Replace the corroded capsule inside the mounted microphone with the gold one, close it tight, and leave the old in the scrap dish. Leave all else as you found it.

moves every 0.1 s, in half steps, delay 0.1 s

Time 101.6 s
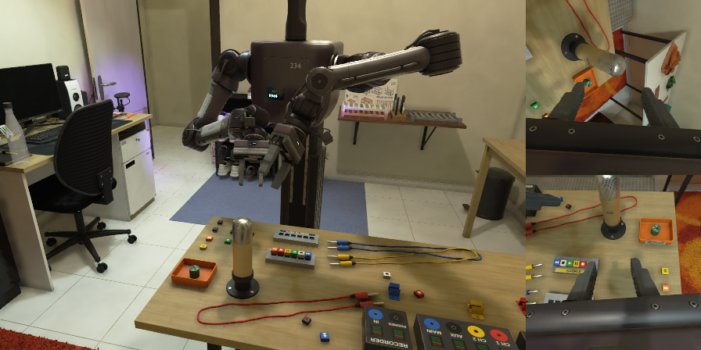C522 R494603479495571430400500508044e442597584 L506587450456570444463429440075e609512482

hold
hold
hold
hold
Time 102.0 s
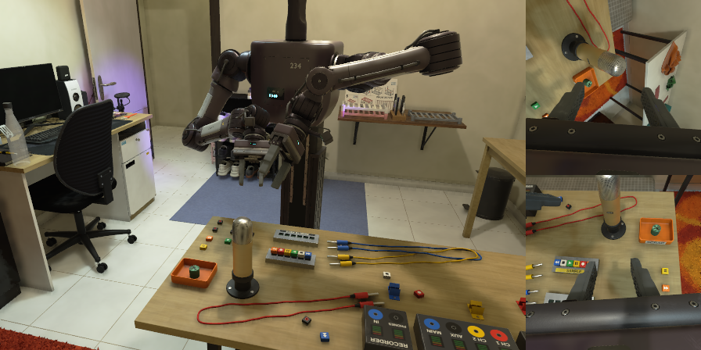C522 R494603479495571430400500508044e442597584 L506587450455570444463429440075e609512482

hold
hold
hold
hold
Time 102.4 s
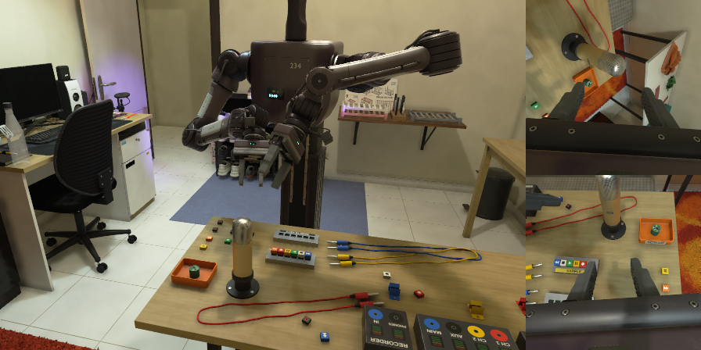C522 R494603479495571430400500508044e442597584 L506587450455570444463429440075e609512482

done
